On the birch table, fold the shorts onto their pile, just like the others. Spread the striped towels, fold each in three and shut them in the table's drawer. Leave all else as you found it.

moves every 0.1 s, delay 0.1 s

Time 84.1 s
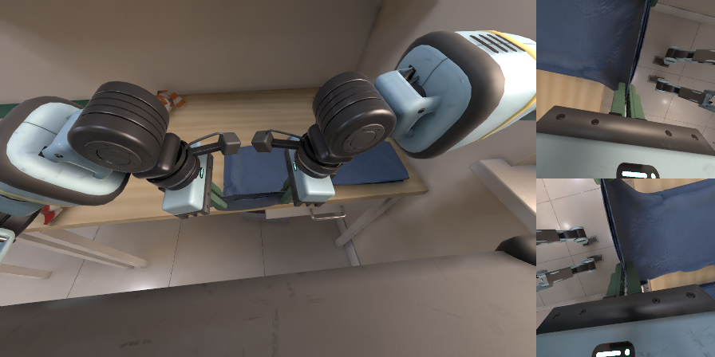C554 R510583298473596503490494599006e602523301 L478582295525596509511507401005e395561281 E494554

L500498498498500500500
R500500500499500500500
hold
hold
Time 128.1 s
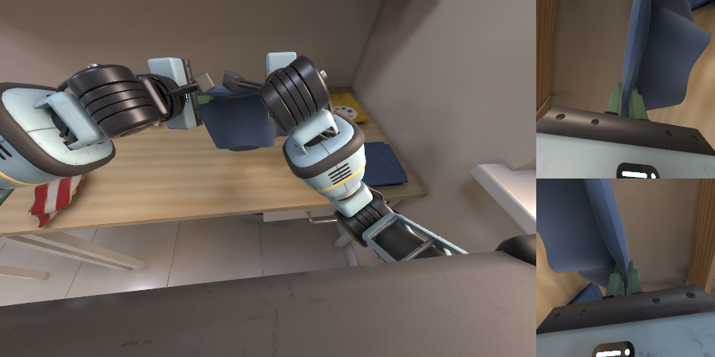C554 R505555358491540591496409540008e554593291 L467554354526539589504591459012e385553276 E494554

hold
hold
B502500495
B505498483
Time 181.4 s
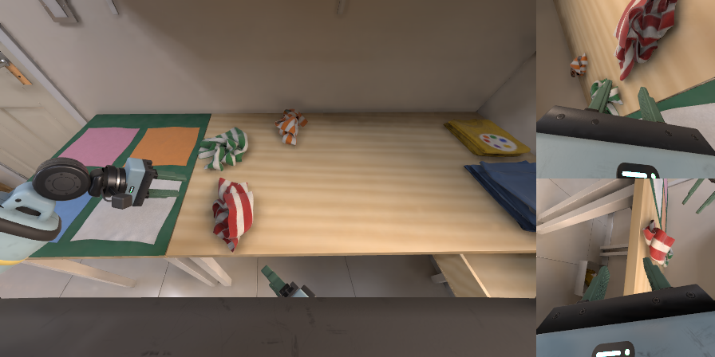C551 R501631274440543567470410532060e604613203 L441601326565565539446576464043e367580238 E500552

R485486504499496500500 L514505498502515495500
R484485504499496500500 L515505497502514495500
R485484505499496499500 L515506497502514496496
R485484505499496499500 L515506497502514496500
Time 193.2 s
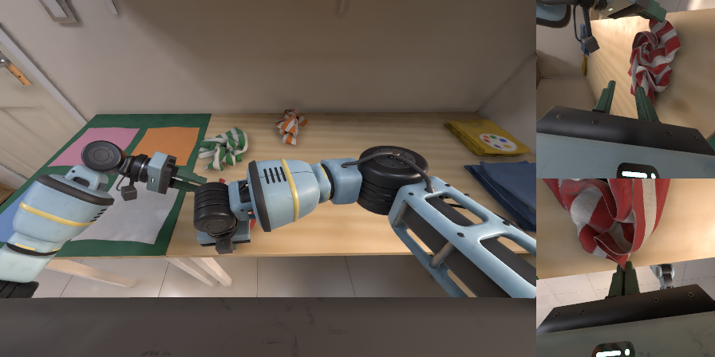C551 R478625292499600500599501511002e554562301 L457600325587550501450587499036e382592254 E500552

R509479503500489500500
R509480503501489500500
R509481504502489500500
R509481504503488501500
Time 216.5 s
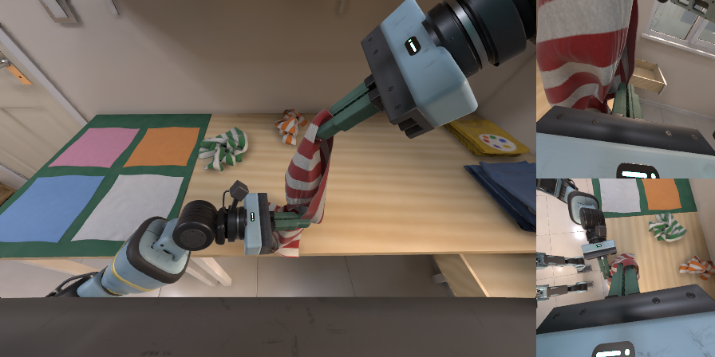C551 R520539304442579520498474597002e621526281 L522586293598514511511499401002e406610255 E500552

hold
hold
hold
R503500500 L494497502501500503500
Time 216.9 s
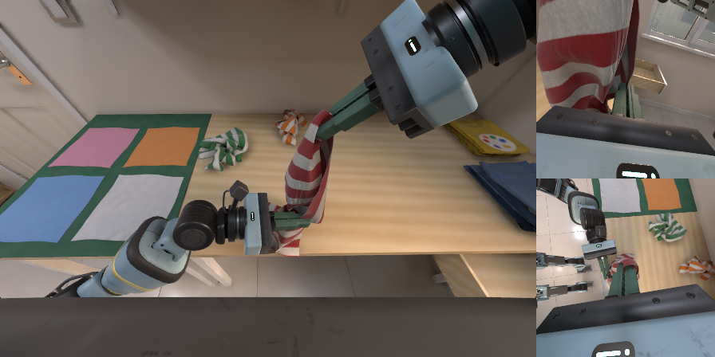C551 R520539304442579520498474597002e621526281 L522586293598514511511500401002e406610255 E500552

R506500501499500499500 L488492504501500506500
R509500502 L484488505500501509500
R511500503499500499500 L481486506500501511500
R512500503499501498500 L480483507501501512500
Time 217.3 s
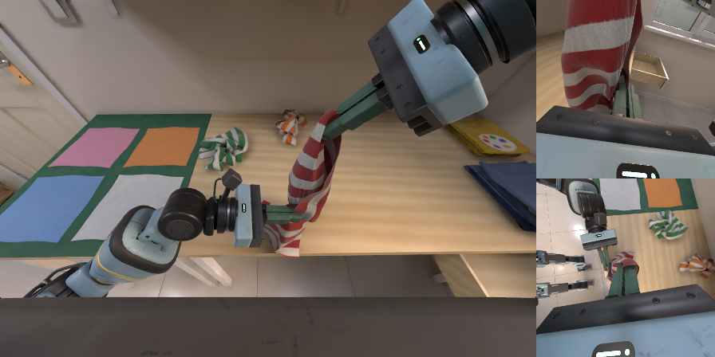C551 R523539305443580519498475597002e622526280 L517582295596524511511501401002e403606259 E500552

R511500503499501498500 L480483507501501513500
R510499503499500498500 L482482507501501513500
R510500502498500498500 L484481507500501512500
R510500502499501498500 L485481507501501513500
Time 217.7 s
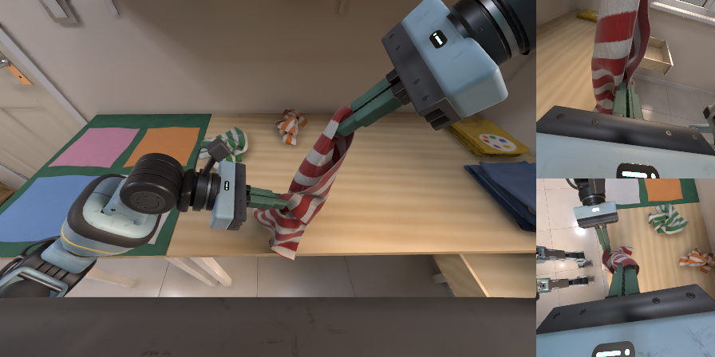C551 R528539306446582518498477597002e624527278 L508574298590542510509505401002e398595270 E500552

R510500502499501498500 L486481507502501514500
R509500502499500497500 L487480507502500515500
R509500502499500497500 L488479507501500515500
R509499502499500497500 L488478507501500515500
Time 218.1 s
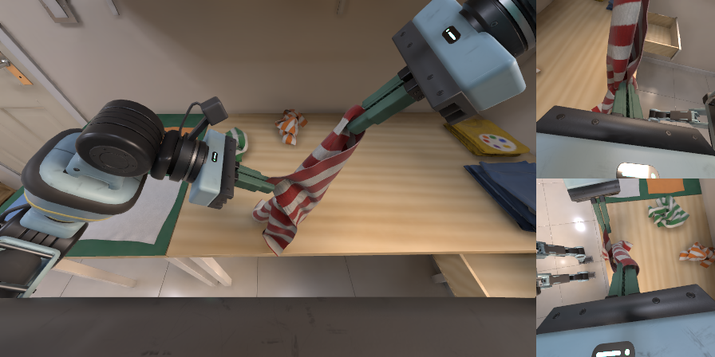C551 R532539307449584517498478598002e625527277 L502565301579560511508508401002e398580281 E500552

R509499503499501498500 L488478507502500515500
R508500502499501498500 L488477508502500515500
R508500501498500497500 L489476508502500515500
R508499502498500497500 L490475507502500515500
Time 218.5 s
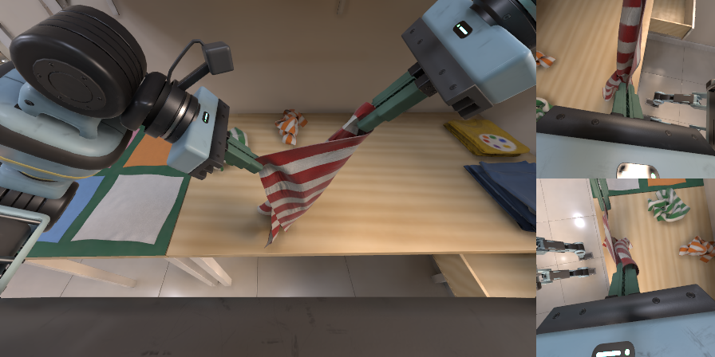C551 R536539308453587516498481598002e626527276 L496553305561578513505512401002e403559293 E500552

R507499502499501498500 L490475507502500515500
R507500502499501498500 L491474507502500515500e510452509
R508500501499500497500e501496498 L492474507502499515500e505446504
R507499501499500497500 L493478506502499513500e502451499
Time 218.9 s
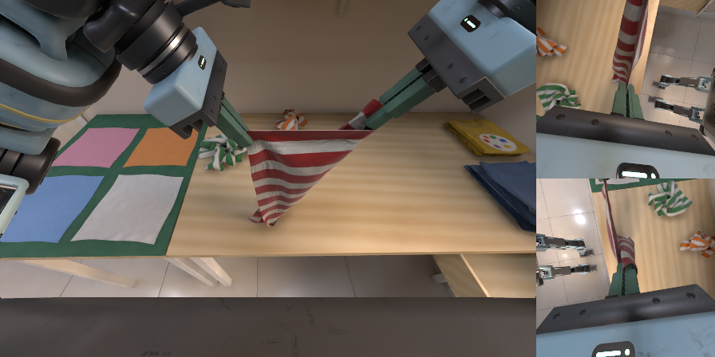C551 R539538309455588515498482598002e626526275 L493543307545588515502515401002e407544297 E500552

R506499501 L494483504502500509500e500462496
R506501501500500497500 L494491503501500505500e498479496
R504500500 L495497502
hold
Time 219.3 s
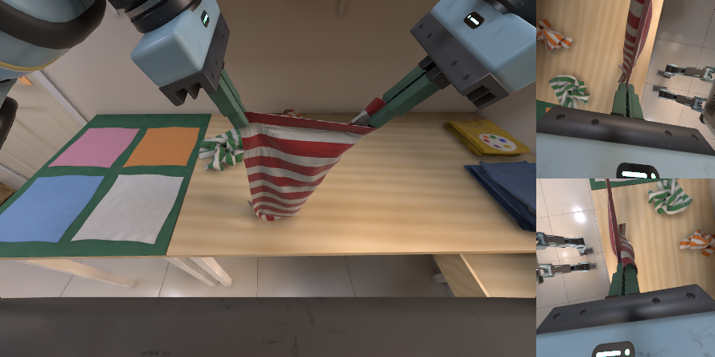C551 R539538309456588515498482598002e626525275 L492537309535592516501517401002e408528297 E500552

hold
hold
hold
hold
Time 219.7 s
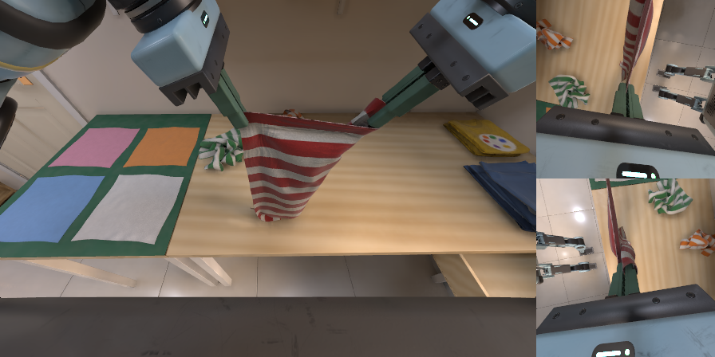C551 R539538309456589515498482598002e626525275 L492537309535592516501517401002e408528296 E500552

hold
hold
hold
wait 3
R504501500497504499500
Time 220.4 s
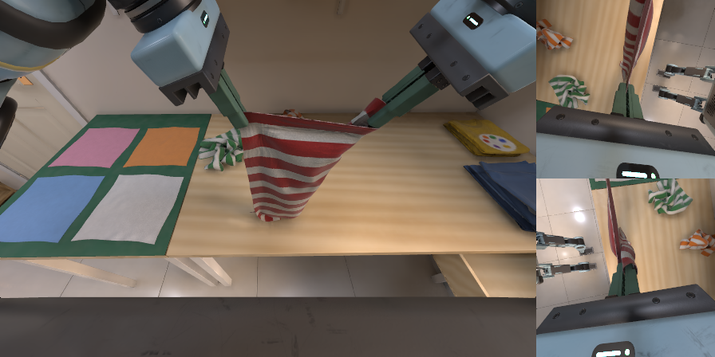C551 R539538309456589515498482598002e626525275 L492537309535592516501517401002e408528296 E500552

R503501500495509500500
R503501500494512500500
R502500500493515500500
R501500500492517501500
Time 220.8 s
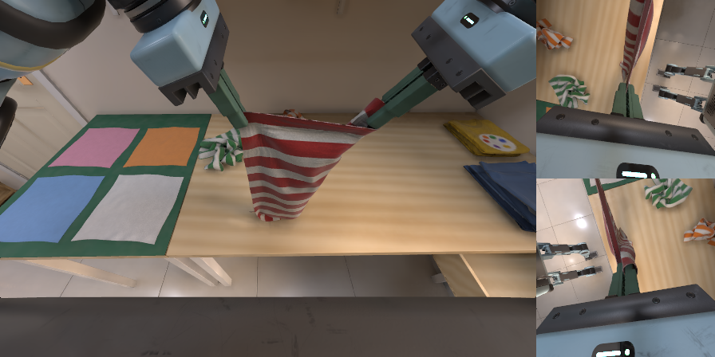C551 R539538309456589515512489599002e626525275 L492537309534592516501517401002e408528296 E500552

R501500500492517502500
R501501500492517502500
R501501500491517502500
R500500500492516502500
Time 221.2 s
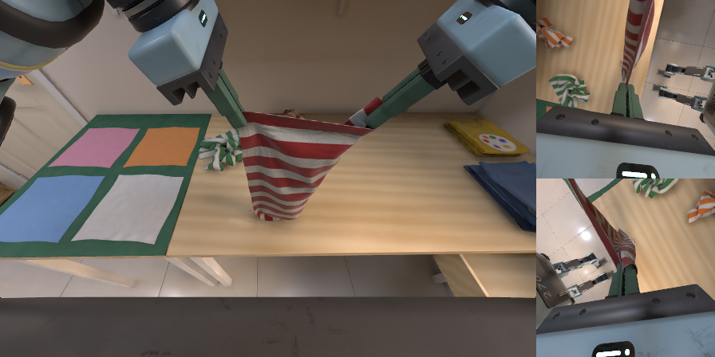C551 R539539309457589515537502593002e626524275 L491537309534593516501517401002e408528296 E500552

R500500500492517502500
R500500500492517502500
R499500500492517503500
R499500500492517503500e501495497
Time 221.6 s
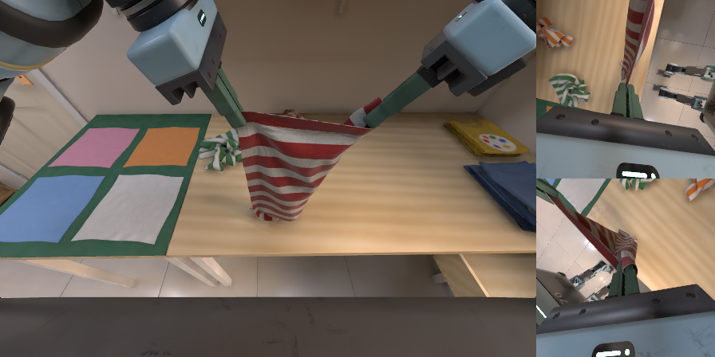C551 R539538309457589515561516577002e626523275 L491537309534593516501517401002e408528296 E500552

R500500500492516503500
R500500500492516503500
R500500500492517503500
R500500500492517503500
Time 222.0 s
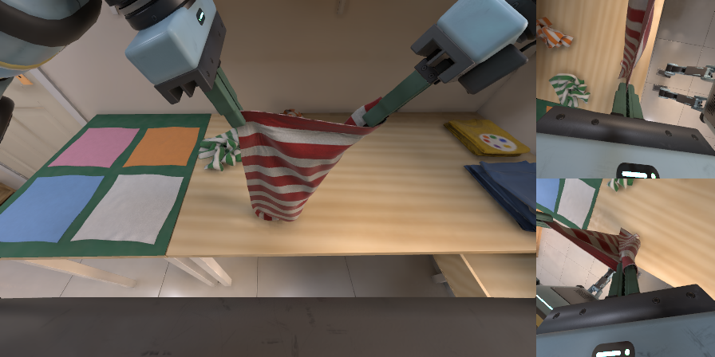C551 R539538309457589515577528557002e626521273 L491537309534593516501517401002e408528296 E500552

R500500500492517503500
R500500500493516503500
R500500500493516503500
R500500500492516503500e501496497
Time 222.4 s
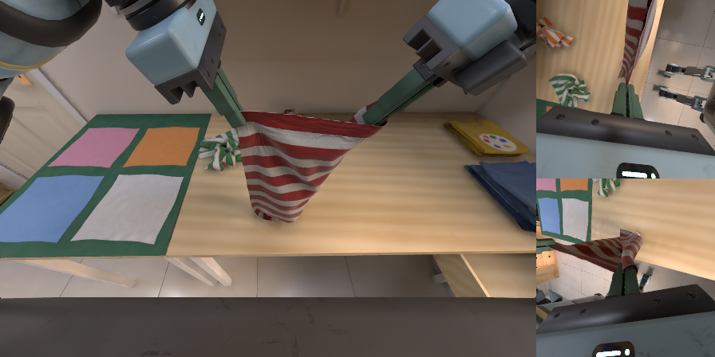C551 R539538309457589515586536535002e627520273 L491537309534593516501517401002e408528296 E500552

R501500500492517503500
R501500500492517503500
R501499500492516503500
R501500500492516502500
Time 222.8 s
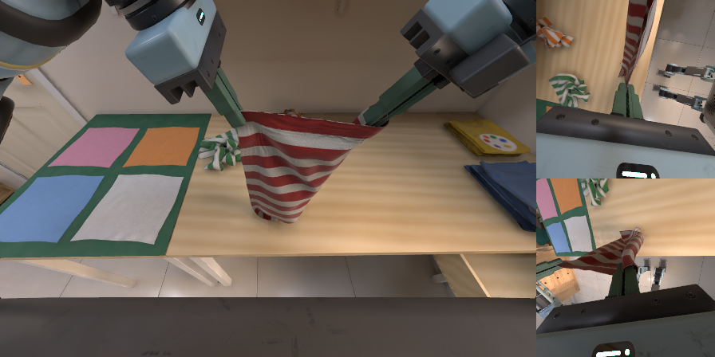C551 R539538309457589515590542508002e627519272 L491537309534593516501517401002e408528296 E500552

R501500500492516502500
R500500500493517503500
R501500500493517503500
R501500500492516503500e501495496
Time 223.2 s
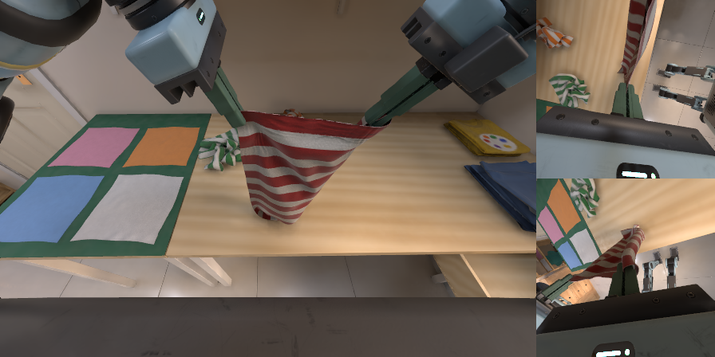C551 R539538309457589516587545480002e627518271 L491537309534593516501517401002e408528296 E500552

R501500500492516503500
R501500500492517503500
R501500500492517503500
R501500500492516503500
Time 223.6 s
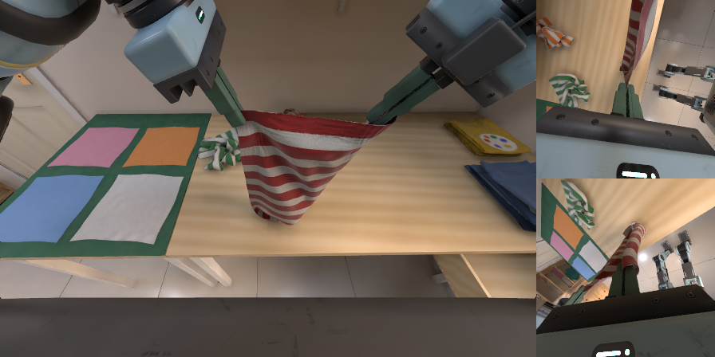C551 R540538309457589516576545453002e628516270 L491537309534593516501517401002e408528296 E500552

R501500500493516503500
R501500500493516503500
R502500500492516503500
R502500500492517503500
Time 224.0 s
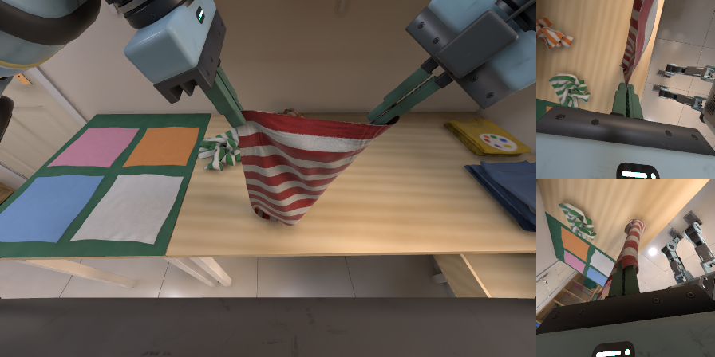C551 R540538309457589516560541431002e628516269 L491537309534593516501517401002e408528296 E500552

R502500500492517502500
R502500500492516502500
R502500500492516503500e502495495
R502500500493516503500
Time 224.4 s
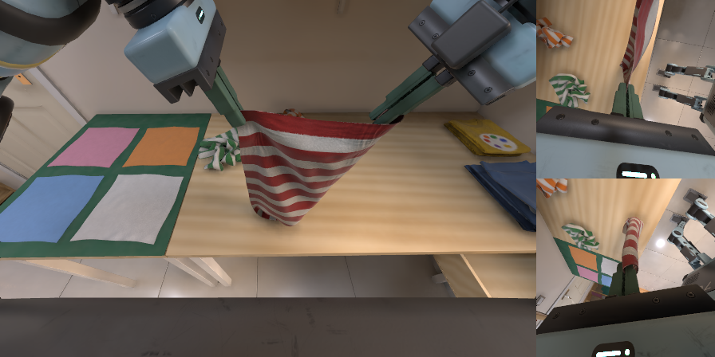C551 R541538309458589515539533414002e629515268 L491537309534593516501517401002e408528296 E500552

R502499500493516503500
R502500500492517503500
R502500500492516503500
R502500500494513502500
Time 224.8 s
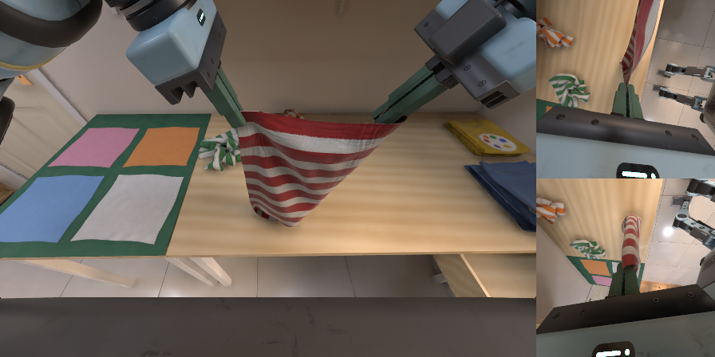C551 R542538309458589516514524404002e629514266 L491537309534593516501517401002e408528296 E500552

R502500500496510501500
R501500500497505501500
hold
R500500500500500500500
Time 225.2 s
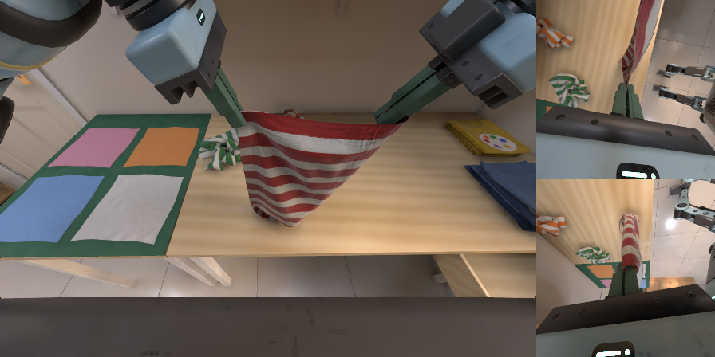C551 R542538309458589515502518402002e630514266 L491537309534593516501517401002e408528296 E500552

R500500500
hold
hold
hold
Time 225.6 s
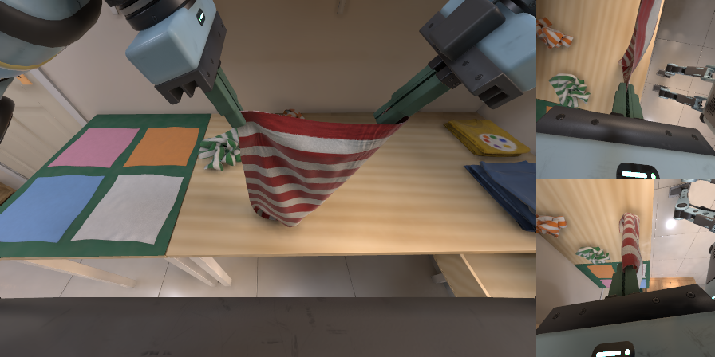C551 R542538309458589516502518402002e630514266 L491537309534593516501517401002e408528296 E500552

hold
R497505500 L501497500501500499500
R493510500 L502493501501500498500
R489515500 L502490501501501497500
